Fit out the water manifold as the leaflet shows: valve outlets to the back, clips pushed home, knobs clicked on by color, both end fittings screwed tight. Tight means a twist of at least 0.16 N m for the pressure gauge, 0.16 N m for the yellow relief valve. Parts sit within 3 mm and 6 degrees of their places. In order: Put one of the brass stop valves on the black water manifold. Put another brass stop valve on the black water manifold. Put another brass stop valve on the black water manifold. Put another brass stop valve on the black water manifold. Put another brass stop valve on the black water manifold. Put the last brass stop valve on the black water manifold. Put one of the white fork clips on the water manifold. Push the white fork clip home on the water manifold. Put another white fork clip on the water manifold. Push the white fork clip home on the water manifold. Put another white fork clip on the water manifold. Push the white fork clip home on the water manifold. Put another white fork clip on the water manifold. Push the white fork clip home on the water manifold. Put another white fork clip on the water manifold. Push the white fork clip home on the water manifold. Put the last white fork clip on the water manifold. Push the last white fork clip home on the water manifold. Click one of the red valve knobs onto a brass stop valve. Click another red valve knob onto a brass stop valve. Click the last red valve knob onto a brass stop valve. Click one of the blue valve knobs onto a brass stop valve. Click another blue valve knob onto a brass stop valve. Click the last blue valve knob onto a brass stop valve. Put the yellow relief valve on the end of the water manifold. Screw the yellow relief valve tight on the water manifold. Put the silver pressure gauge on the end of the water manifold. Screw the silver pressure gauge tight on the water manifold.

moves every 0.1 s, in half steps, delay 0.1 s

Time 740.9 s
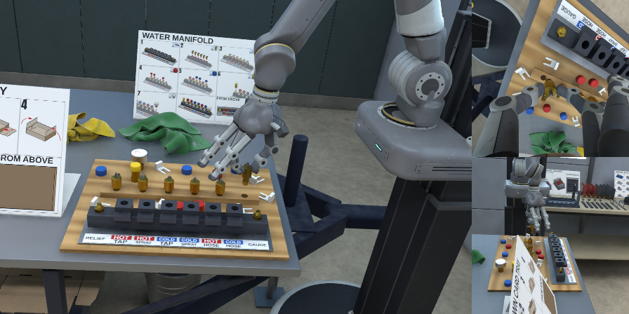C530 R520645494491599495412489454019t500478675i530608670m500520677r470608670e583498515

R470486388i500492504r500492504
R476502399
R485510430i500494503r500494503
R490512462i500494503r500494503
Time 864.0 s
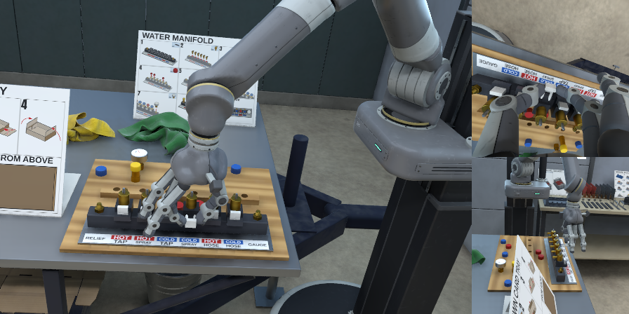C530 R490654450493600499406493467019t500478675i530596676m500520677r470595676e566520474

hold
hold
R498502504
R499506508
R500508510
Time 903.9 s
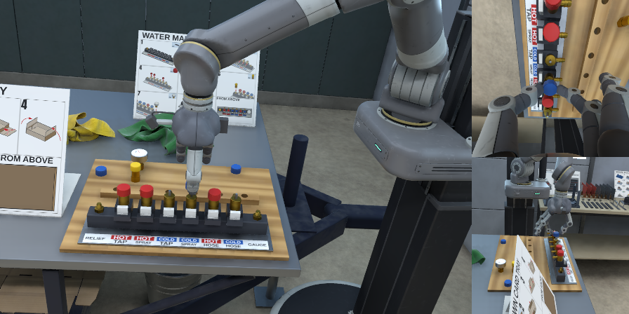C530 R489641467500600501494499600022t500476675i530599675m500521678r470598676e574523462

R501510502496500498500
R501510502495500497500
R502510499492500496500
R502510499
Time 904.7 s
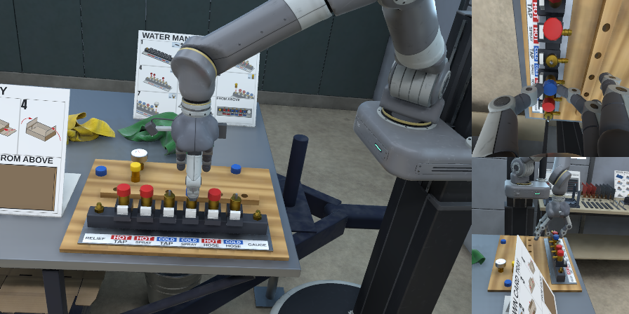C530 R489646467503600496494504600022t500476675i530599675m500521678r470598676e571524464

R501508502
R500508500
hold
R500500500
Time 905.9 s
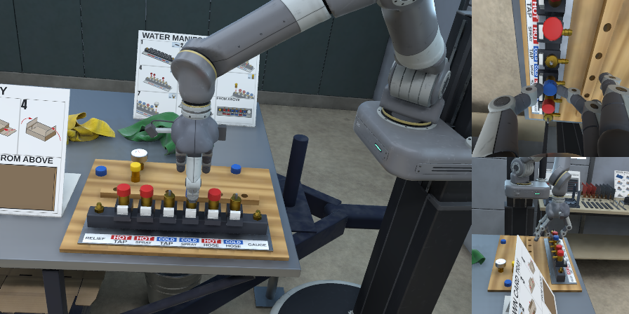C530 R489647467503600496494504600022t500475676i530599675m500521677r470598676e570525464

R500506500
R500508500
Ri500500499m500482494r500499500
hold
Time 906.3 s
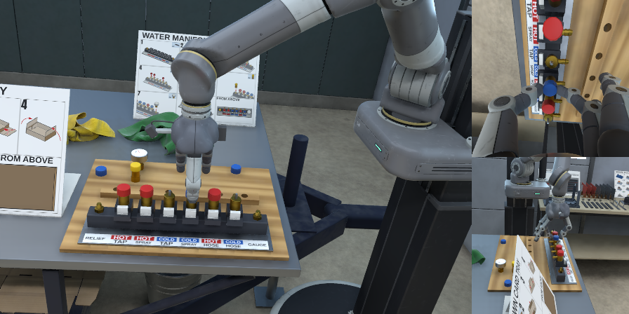C530 R489647467503600496494504600022t500475676i530599675m500521677r470598676e570525464

hold
R501510502t500521491i500499500m500470487
R501516502t500530486m500459478
R501518502i500498501m500458478r500499500
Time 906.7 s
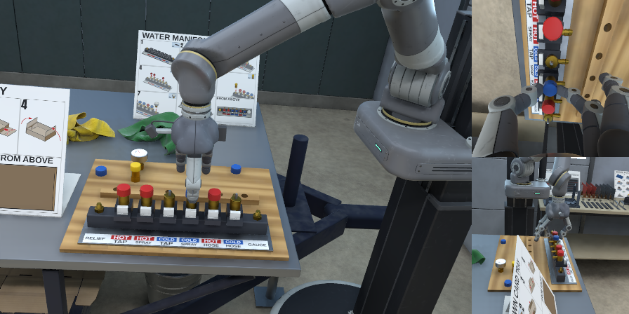C530 R489647467502600496494504600021t500476675i530598675m500520677r470596676e570525464

R501522502i500498501m500458478
R501524502i500498501
R501524502m500457477r500499500
R501526502
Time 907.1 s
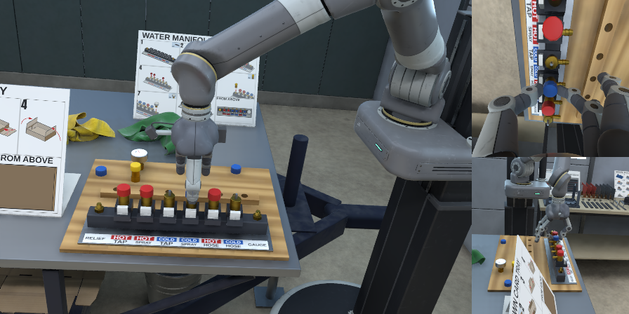C530 R489648467502600496494504600020t500476675i530596676m500520676r470595676e570525464

hold
R503516500
R503508500t500522491m500467485
R501506502t500508497m500488496
R501504502t500499500m500500501
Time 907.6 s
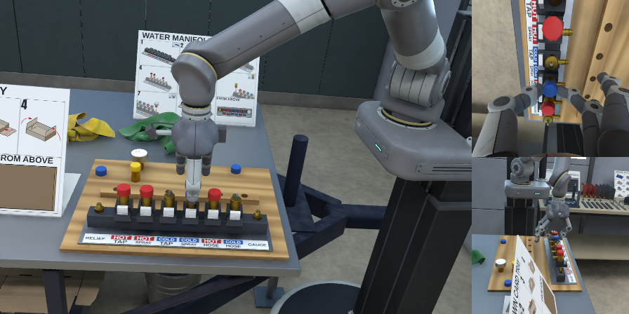C530 R489648467502600496494504600021t500476675i530596676m500520676r470594676e570525464

Rt500498500m500501500
Rt500498500m500502500
hold
R500500500i500502499m500501500r500502499
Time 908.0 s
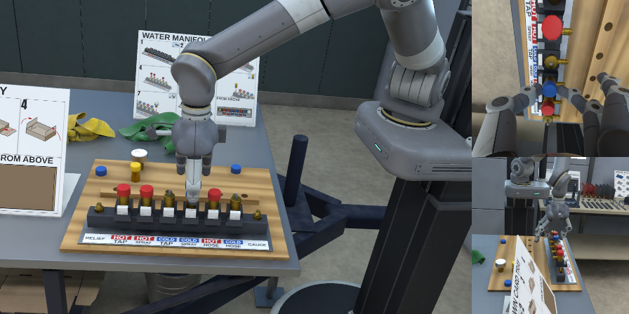C530 R489648467503600496494504600026t500473675i530596676m500522677r470594676e570525464

R500496500m500501500
R500484500
R501470502t500498500m500502500
R507460518
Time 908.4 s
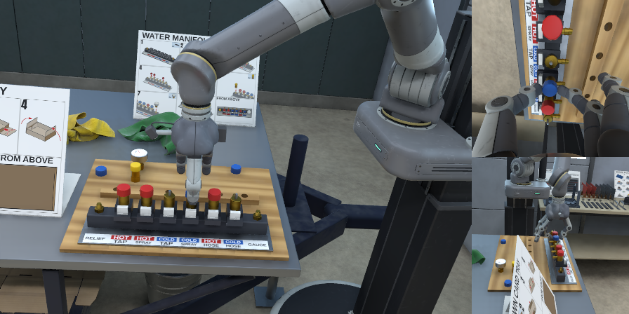C530 R489647467503600496494504600028t500472675i530597675m500523676r470596675e570525464

R517458540i500508496m500503500r500509496
R528472570503500500500t500498500i500515491m500504501r500518490
R538490592i500516490r500517490
R544500606503500500500i500515490m500503501r500515490
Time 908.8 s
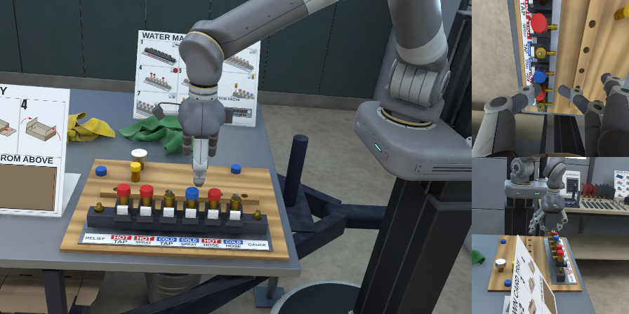C530 R492639476502600497494503600032t500470675i530604672m500526677r470604671e574518469

R544502613503500500500t500499501i500511492m500502501r500511492
R545502615503500500500t500499501i500508494r500509493
R547508613504500502500i500507495r500506495
R547530613506500501500i500505496r500504497e488492530
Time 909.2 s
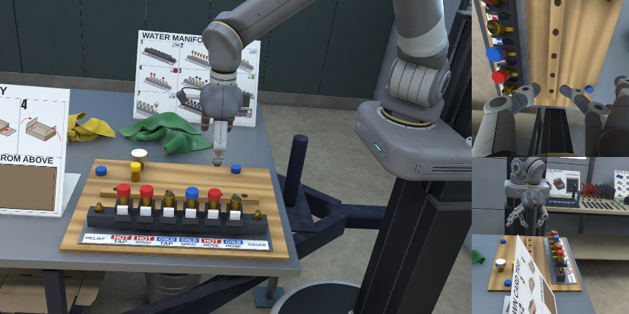C530 R502639500501600498494502600037t500469676i530619661m500529678r470620660e577510480

R544556613
R541580606504500499500r500501499
R538590595504500502500i500502498
R528570570i500503497
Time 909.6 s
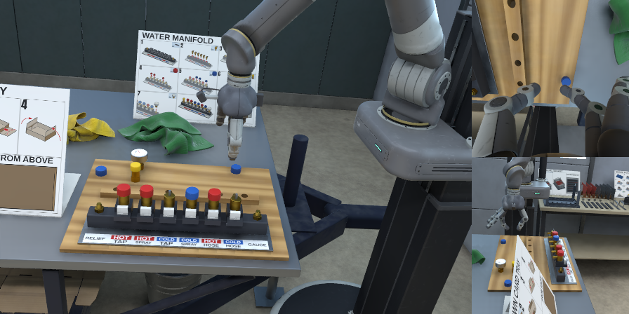C530 R512651525501600500494500600038t500468676i530621660m500529678r470624657e569511488

R519544543
R509520518503502500500
Ri500503497
hold
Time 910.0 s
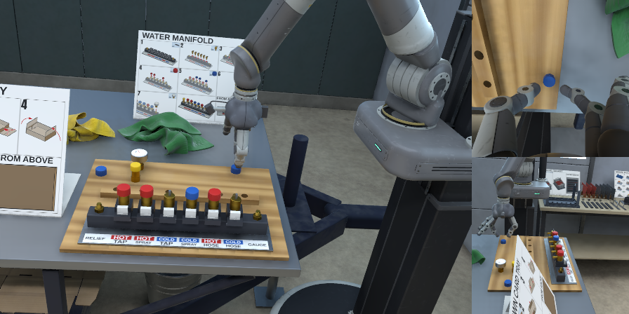C530 R516662536500600502494499600038t500468676i530620661m500529678r470625657e561515494

R500500500i500503497
Ri500503497
R499506498i500506494
R498514497
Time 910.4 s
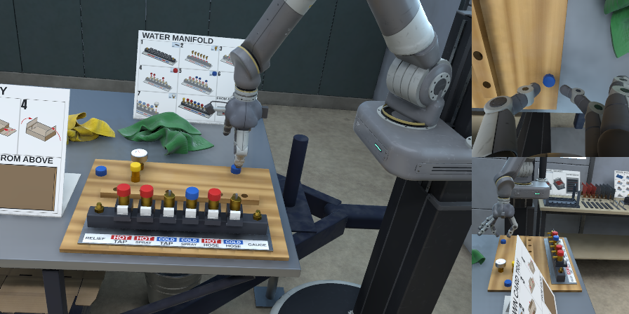C530 R516662536500600502495498600038t500468676i530618663m500529678r470625657e561515493

R497524500
R498532501498500501500
R500528500
R500518500t500505500m500496500
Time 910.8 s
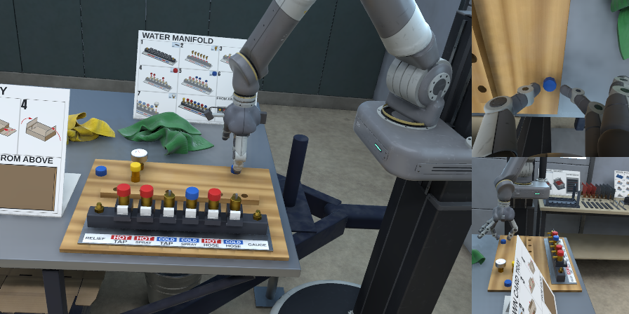C530 R516667536500600502495498600038t500468676i530619662m500529678r470625657e557517494

R500510500m500495500
Rt500505500m500495500
R500502500t500505500m500495500
Rt500505500m500495500
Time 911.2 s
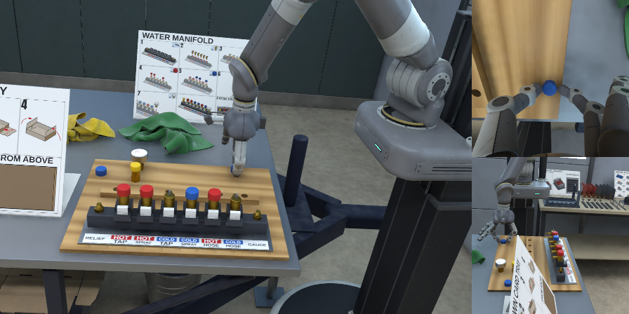C530 R516670536500600502495498600029t500473676i530619662m500525678r470625657e555519495

Rt500502500m500495500
Rt500504498i500505496m500493497r500498502
Rt500509496i500501499m500485494r500494505
Rt500514495i500497503m500480492r500493506
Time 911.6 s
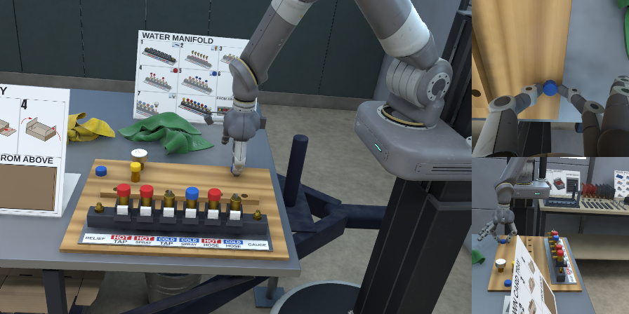C530 R516670536500600502495498600024t500475676i530620661m500522678r470624658e555519495

R500496500i500493506r500492506
R502482499i500493505r500492506
R501460494i500493505m500480493r500492506
R500426474i500496503r500492505
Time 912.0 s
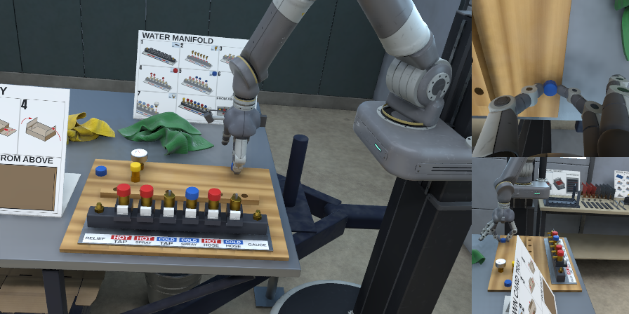C530 R516667535500600501495499600023t500476675i530611668m500522678r470614665e556518495

R499398447r500492505
R499394412i500501499r500492505e604440486
R496408386m500480492r500492505e600442513
R493438375r500492505e571466499
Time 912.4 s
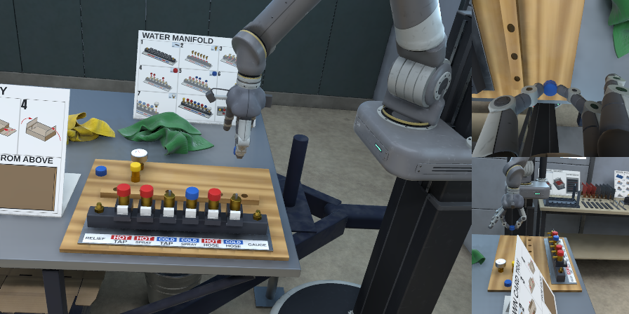C530 R516646521499600501495499600022t500476675i530608670m500522678r470605671e575506491

R493470370i500497502r500493504
R494490364i500495503
R495498366
R496500373i500498501
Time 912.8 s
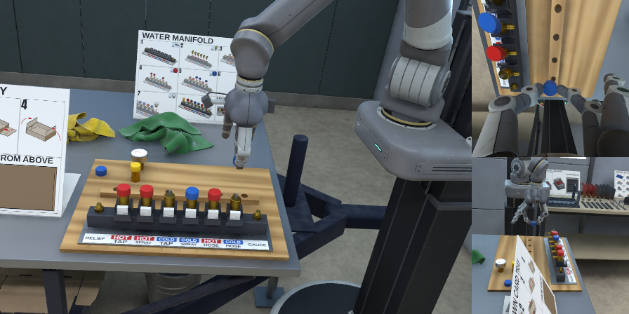C530 R514640492499600502495498600022t500476675i530605672m500522678r470597676e586502486

R497502384i500498501
R497508416
R499512447
R500510477
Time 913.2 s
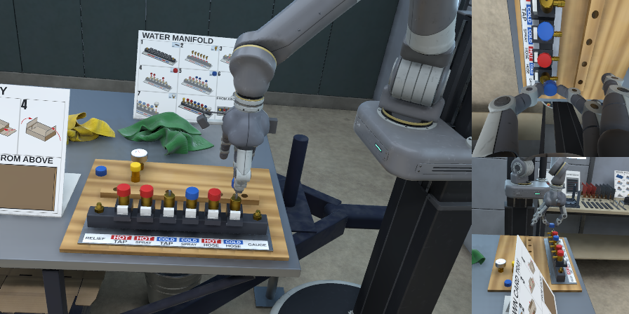C530 R514641470500600503495497600022t500476675i530602673m500522678r470597676e588506476

Ri500498501
hold
hold
hold
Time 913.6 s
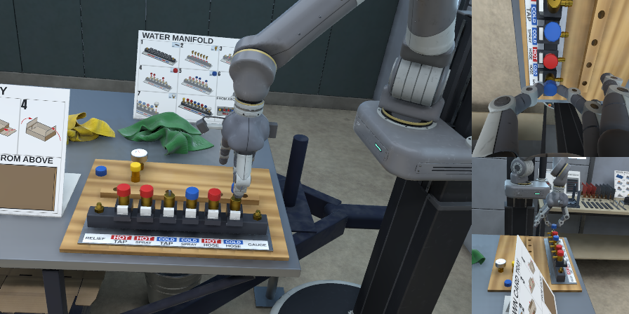C530 R514642468500600502495498600022t500476675i530601674m500522678r470597676e588507474

R498504501498498497500
R498508501495498494500
R497512502493500495500
R500512503495500497500
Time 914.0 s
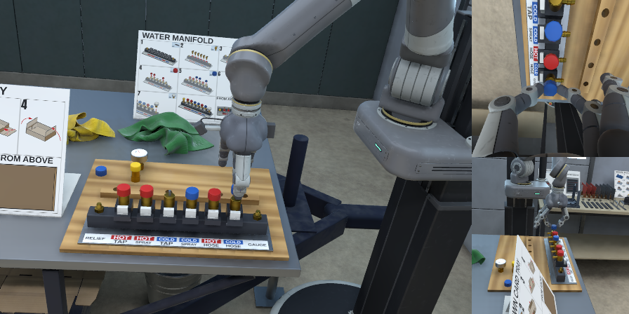C530 R513643468502600499494501600022t500476675i530601674m500522678r470597676e586508475

R503510500
R500510500500500500500
R500510500
R500510500
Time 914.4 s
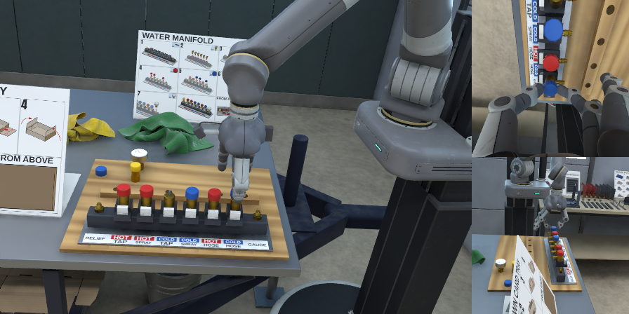C530 R514645468503600498494502600022t500476675i530601674m500522678r470597676e584509475

R501508502
R501506502
hold
hold
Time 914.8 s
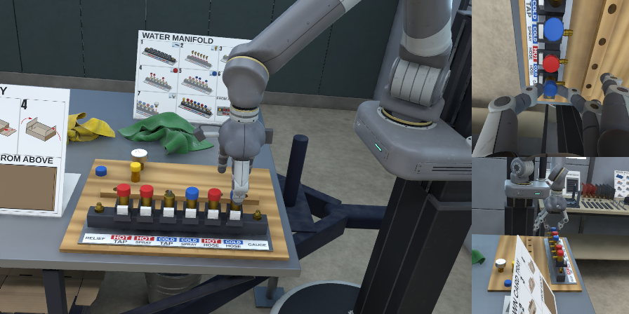C530 R514647468503600498494502600022t500476675i530601674m500521677r470597676e583509474

R500506500t500516494m500476490r500500499
R500512500t500525489i500500499m500463481r500501499
R500514503t500529487m500458477r500500499
R500518503t500529486i500498500m500458477r500499500
R501520502i500495502r500498501
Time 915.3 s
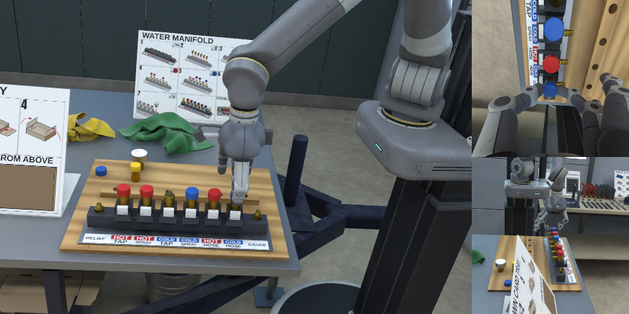C530 R514647468503600498494503600021t500476675i530600674m500521676r470597675e583510474

R501520502
R501520502
hold
R501512502
R501504502t500522491m500467485
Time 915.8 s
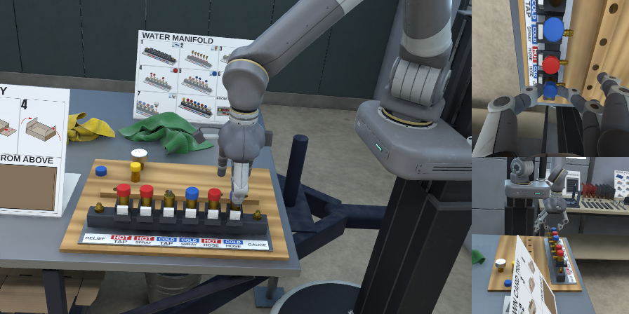C530 R513648468503600498494502600020t500477674i530595676m500520676r470595676e582510474

R501500502t500508498m500488497
R501500502t500499500m500500501
Rt500498500m500501500
R500502500t500498499m500501499
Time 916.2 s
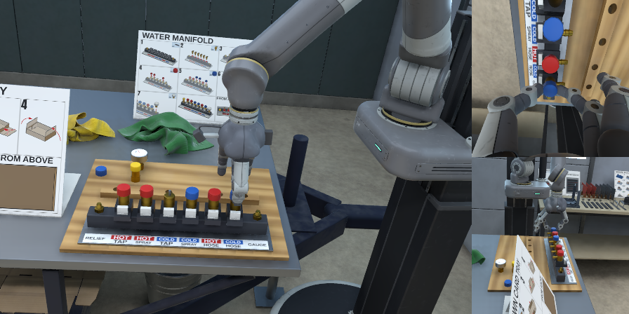C530 R513647469503600498494502600023t500475675i530595676m500521677r470595676e583510474

hold
hold
R500484500
R497468502t500499500m500502500
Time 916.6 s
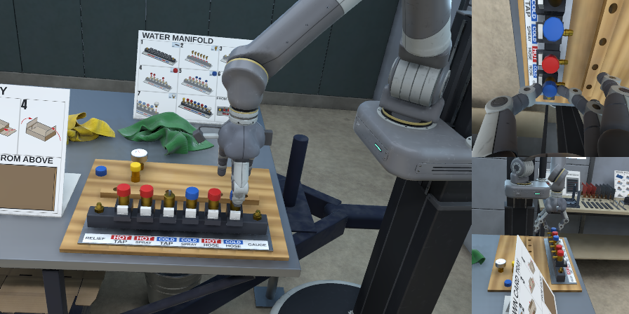C530 R513648469503600498494502600027t500473674i530595676m500523676r470595676e582510474

R483458511501494502500t500498500
R463458522501486502500t500498501i500511494m500504501r500511494
R435474534501476504500t500497501i500520489m500504501r500519489
R411492548499468506500i500520488m500504501r500520488
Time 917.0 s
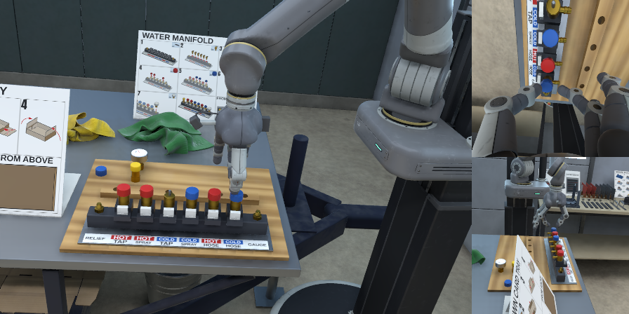C530 R510639471502600498489502599030t500472674i530597675m500525676r470597675e584507478

R400500557498464507500t500498501i500517488m500503501r500518488
R395502561497462510500i500511491r500511492
R393500562497460510500i500508494r500508494
R392500560497460510500t500499500r500504496
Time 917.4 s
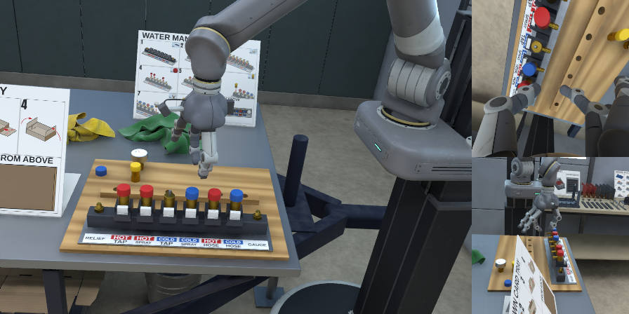C530 R488638483498600498463501593036t500469676i530620661m500529678r470620661e571512482

R391500562496460511500i500502498
R391500562495462509500
R392502560495462509500i500501499
R392510560495460509500i500503497r500501499
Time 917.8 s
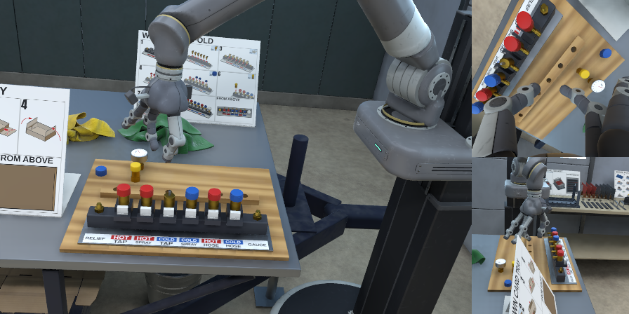C530 R464638496493600494436500577037t500468676i530622660m500529678r470624657e554520492

R391532562492460509500i500503497
R392556560492462509500i500504496
R407574554493468508500
R423578541495472507500i500505496
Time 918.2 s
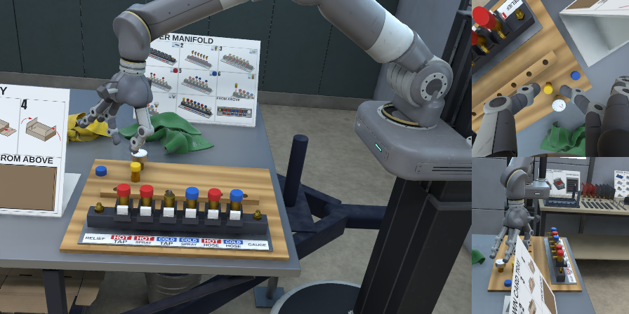C530 R440645509492599487416500554037t500468676i530620661m500529678r470624657e536538506

R437572533495478507500e452604559
R452554526494484505500
R468534518495490504500i500501499
R487514506
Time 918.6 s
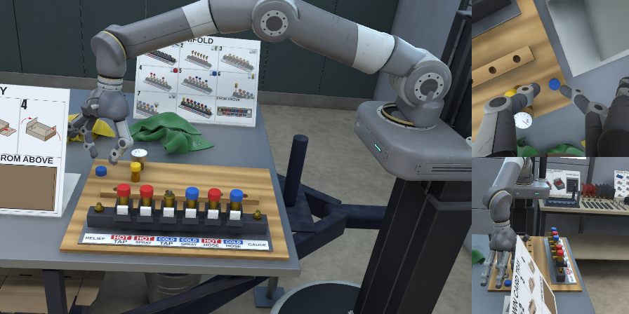C530 R426660517492598482408500538037t500468676i530624657m500529678r470625657e525561518

hold
hold
hold
R500508500501502502500
